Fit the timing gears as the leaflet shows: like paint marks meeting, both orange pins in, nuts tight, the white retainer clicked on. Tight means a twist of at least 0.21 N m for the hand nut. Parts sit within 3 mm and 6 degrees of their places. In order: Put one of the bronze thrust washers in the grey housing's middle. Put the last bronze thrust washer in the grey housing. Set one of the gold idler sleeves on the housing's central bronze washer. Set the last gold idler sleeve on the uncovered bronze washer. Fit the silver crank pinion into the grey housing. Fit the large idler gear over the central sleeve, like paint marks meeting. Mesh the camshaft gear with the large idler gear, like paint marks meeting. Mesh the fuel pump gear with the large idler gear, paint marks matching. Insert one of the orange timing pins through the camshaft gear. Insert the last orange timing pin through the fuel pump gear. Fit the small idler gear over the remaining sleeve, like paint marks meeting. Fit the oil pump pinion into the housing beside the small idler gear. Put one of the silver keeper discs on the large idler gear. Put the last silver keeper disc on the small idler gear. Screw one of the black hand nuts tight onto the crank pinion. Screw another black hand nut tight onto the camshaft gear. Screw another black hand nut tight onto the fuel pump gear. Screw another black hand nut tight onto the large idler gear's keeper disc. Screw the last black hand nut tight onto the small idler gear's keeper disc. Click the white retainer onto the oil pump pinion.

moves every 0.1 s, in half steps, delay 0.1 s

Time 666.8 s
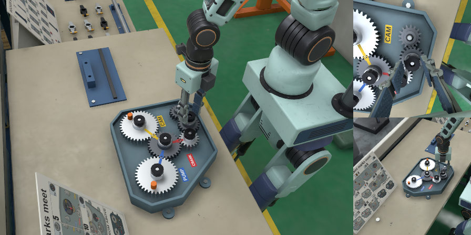C549 R524679410499600500572500570040e570535417

hold
hold
hold
hold
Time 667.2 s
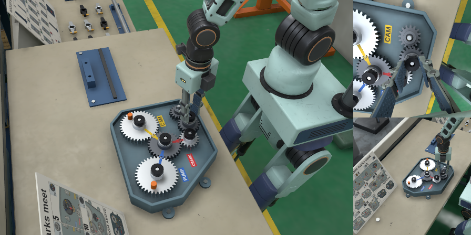C549 R524679410500600500572500570031e570535417

hold
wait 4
R500500500500500500514
R500500500500500500509
hold
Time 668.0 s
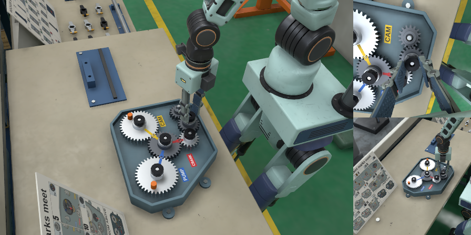C549 R524679410500600500572500570035e570535417

hold
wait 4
R500500500500500500478
hold
hold
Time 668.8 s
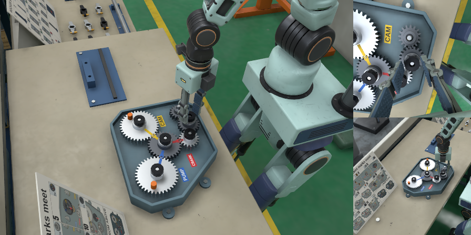C549 R524679410500600500572500570037e570535417

hold
hold
hold
hold
